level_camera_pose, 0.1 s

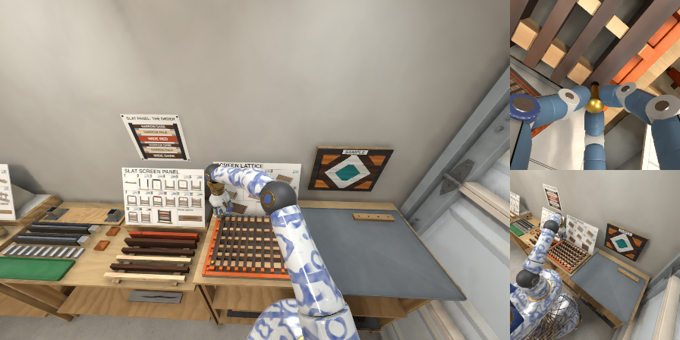R -159 666 539, 1 100 0, -100 1 -9, 10, tips 0 -13 145, 11 6 146, -12 6 146. Base. Camera 747, 0 60 80, 100 0 0
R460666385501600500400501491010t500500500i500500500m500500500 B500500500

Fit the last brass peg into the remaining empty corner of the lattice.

R460667385500600500400500491000t500513493i482490489m517489489
